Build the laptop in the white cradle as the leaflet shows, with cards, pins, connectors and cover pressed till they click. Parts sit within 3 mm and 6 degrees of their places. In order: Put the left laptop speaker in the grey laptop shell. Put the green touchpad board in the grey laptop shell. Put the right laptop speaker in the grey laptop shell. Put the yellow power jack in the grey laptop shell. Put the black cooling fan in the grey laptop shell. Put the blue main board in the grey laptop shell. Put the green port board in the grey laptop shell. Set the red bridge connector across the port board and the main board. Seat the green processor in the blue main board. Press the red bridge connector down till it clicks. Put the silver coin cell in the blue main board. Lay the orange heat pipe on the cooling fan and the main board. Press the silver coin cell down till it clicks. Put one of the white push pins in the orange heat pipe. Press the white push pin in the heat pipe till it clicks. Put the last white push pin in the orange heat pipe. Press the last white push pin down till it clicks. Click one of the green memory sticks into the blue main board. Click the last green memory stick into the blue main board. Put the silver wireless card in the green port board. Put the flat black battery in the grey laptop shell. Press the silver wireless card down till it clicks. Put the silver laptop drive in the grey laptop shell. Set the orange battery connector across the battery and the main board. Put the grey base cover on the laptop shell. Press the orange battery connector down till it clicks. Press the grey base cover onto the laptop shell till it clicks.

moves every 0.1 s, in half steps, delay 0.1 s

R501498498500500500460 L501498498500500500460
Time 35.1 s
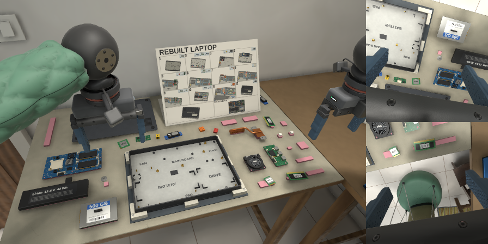C541 R596605355500600500596500526110e718569332 L462598337500600500404500473110e391563235

R501500504502512500460 L495506505500500500460
R502502514502528501460 L487520516500500500460
R501506527504550501470 L477538531500500500460
R499512537506572500500e488498509 L466554544500500500460
R499514544506580500500e484494510 L460564552502500500463
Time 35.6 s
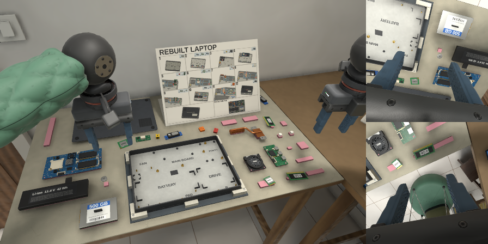C541 R595607361500600503600500491057e717569333 L457606344500600500404500473046e391566237

R502514547506586499500e481494513 L455574557
R502514549505586497500e478498518 L453574559
R502514549507586496500e474494519 L453574559500502502500
R502516549507586496500e470492520 L457572557
R504516547505584495500 L461564551
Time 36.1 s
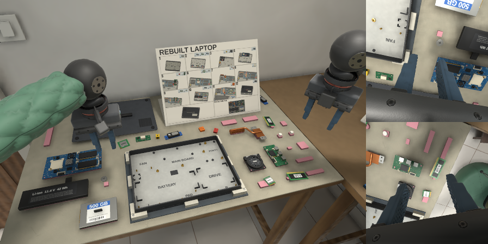C541 R596612375507600505562500421057e713566336 L444628360500600499403500474030e392574245

R504512547503584495500 L469548539
R504514547503586495500 L476538529e509514527
R502514547502586493500 L486520518
R501516545502586491500e457498527 L496506507
R501516545500586494500e459498525
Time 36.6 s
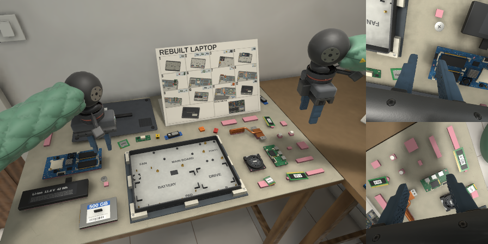C541 R596616388515599497486500401057e705565341 L438637367500600500403500474030e393577249

R501514543499584494500e461504524
R501514543499584494500e461506524
R499516544497584495500e461508524 L501496498
R499516546497586497500e466510521
R499516546495586497500e468512521
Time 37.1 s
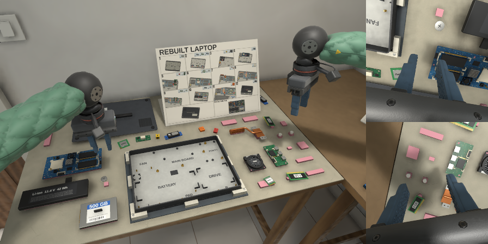C541 R595621401512598483419500442057e698565345 L438637367500600500403500474030e393577249

R497514544495584497500
R495514545495586497500
R495514547494586500500
R496516549494586501500e481516513
R494516549494584501500e484514510
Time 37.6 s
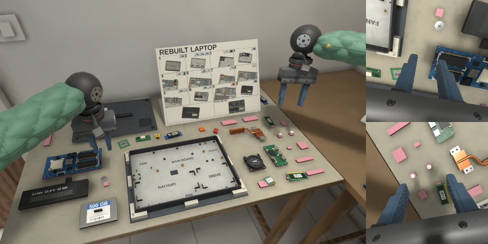C541 R594626414495596473402500519057e694568347 L438637367500600500403500474030e393577248

R494512549495584503500e488516509
R494514551497586503500e490516509
R495516553497586503500e493518506
R494514551497574505500e488516509
R496514550497556505500e479514514
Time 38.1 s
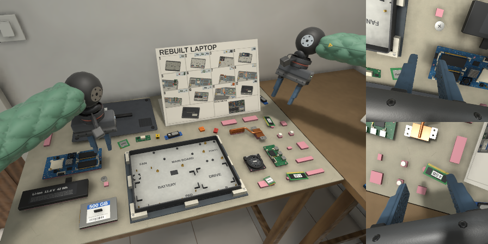C541 R591631429473594481442500582057e695570348 L438637367500600500403500474030e393577248

R497516552499534502500
R498518550500514502500
R500516548
R502514547502500500500
R500514548
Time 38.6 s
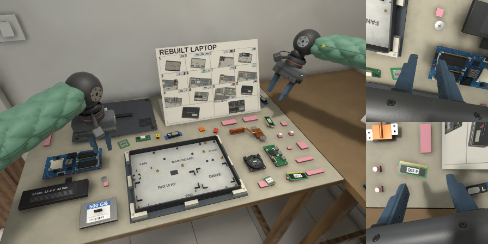C541 R591636443469594485456500590057e688574352 L438637367500600500403500474030e393577248

R500514548
R500514548
R500516548
R500516548
R500516548
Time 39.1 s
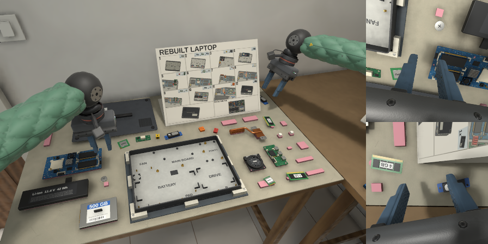C541 R590641457469594485456500590057e675578357 L438637367500600500403500474030e393577248

R501518543
R500518539
R502516531
R501516518
R502508508
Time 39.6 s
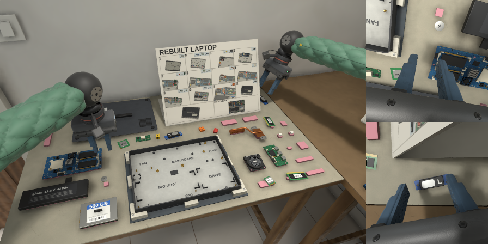C541 R590646467469594485456500590057e664583361 L438637367500600500403500474030e393576248

hold
hold
R503498497
hold
hold
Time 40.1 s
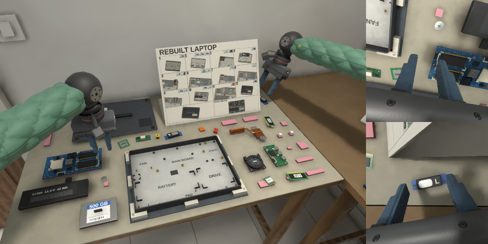C541 R590647467469594485456500590057e664583361 L438637367500600500403500474030e393576248

R503496497 L503494497
hold
hold
R503496497
hold
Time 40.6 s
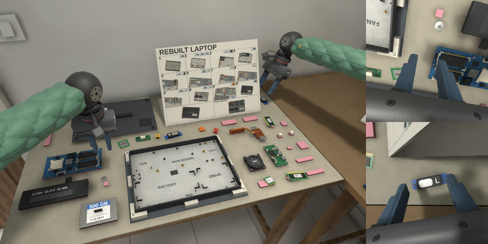C541 R590647467469594485456500590057e664583361 L438636367500600500403500474030e393576248

R499504496
R490530492
R485552489
R487548489
R492530494
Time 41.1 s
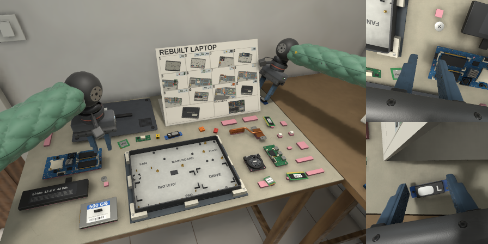C541 R587656465470594485456500590057e664587361 L438637367500600500403500474030e393576248

R497512495
R499504496500500500480
hold
hold
hold
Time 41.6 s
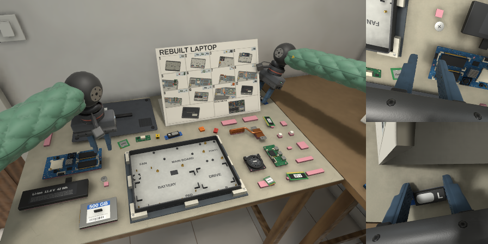C541 R587658465470594485456500590046e663588361 L438636367500600500403500474030e393576248

R503494497 L505498503
R506484499 L518500520
R511470501 L531504540
R518454506 L544510561
R526442504500496500500 L557516578502500500500e552506598
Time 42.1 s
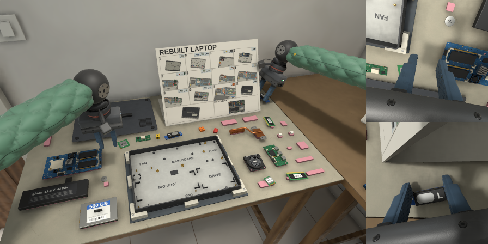C541 R589652466470594485456500590046e664586361 L444638376500600500403500474030e397577257

R536438489500482502500e489482499 L565518591e561506608
R547446465500464500500 L567520594e569514610
R552466429500442500500 L564524587e573520607
R539488401500426500500 L551530570e564526587
R497496391498420500500 L534534545e547528562
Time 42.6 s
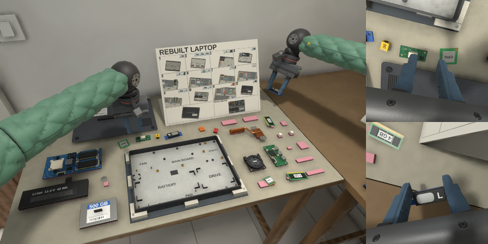C541 R599643453478594475424499565046e677579357 L460646399500600500403500474030e412579281

R450494395498420499500 L516532523e531526542
R421498401500420498500 L502520508
R415496410500420500500
R411496411498418500500 L500496498
R414496415500420500500
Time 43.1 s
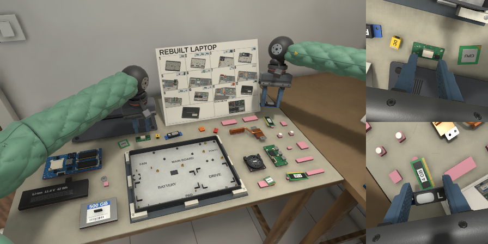C541 R581642427502594466400500494046e672576358 L462650403500600500403500474030e415581285

R417498418500422500500
R415498418500422500500e428494516
R416496420500422500500e425490515
R414496421500422500500
R416498422500424500500
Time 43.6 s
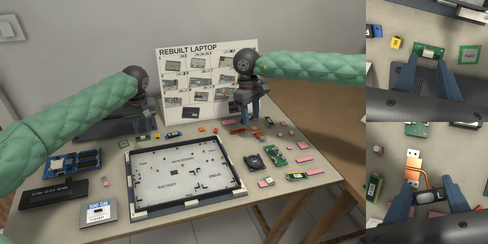C541 R558642406525594477431500428046e657572361 L462650403500600501403500474030e415581284

R414498423498422500500
R414496423498420500500
R414496423500422500500
R412496421500422500500e414490503
R412498423500422500500e418490500
